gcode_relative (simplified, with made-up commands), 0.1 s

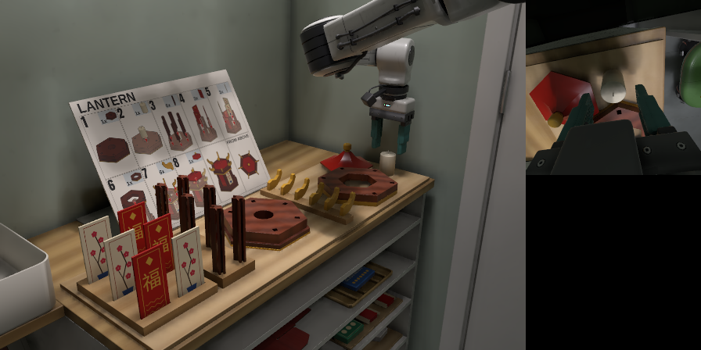R 704 -371 85, 0 0 -100, -100 0 0, 60. Base. Camera 92 784 527, 62 -69 -38, -75 -66 -1

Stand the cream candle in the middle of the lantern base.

G91 G1 X0.2 Y0.2 Z-8.2
